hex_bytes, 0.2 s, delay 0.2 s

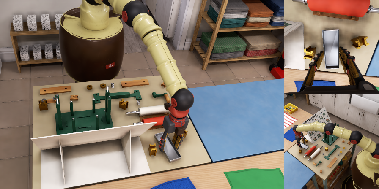R 224 988 763, -1 100 1, 91 0 41, 56. Base. Camera 1017, 7 68 73, 99 -11 0

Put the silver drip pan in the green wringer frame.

8007F76E08028077C7A43800800800
